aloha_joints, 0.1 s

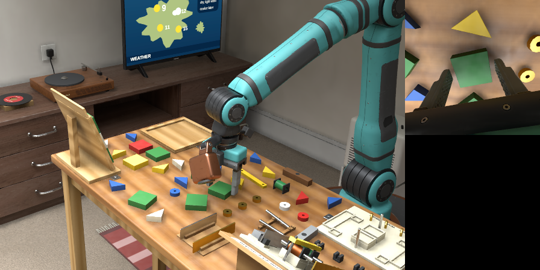R joints 3 3 115 0 61 -24, 646 -29 23, 0 0 -100, -37 93 0, 68. Base. Camera 1343 897 702, -51 -75 -42, -83 55 3
[0.048, 0.058, 2.012, -0.003, 1.067, -0.426, 0.61, 0.000, 0.000, 0.000]

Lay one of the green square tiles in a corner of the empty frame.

[0.048, 0.058, 2.012, -0.002, 1.067, -0.426, 0.39, 0.000, 0.000, 0.000]
